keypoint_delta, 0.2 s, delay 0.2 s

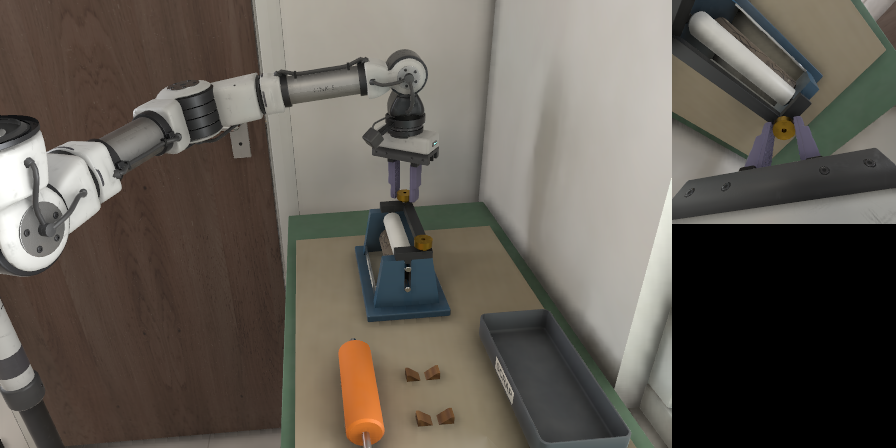R 107 432 908, 0 100 1, -84 0 55, 28. Base. Camera 583, -2 48 88, 100 5 0

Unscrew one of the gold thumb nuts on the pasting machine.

R499499501499499538507501461 B500500500
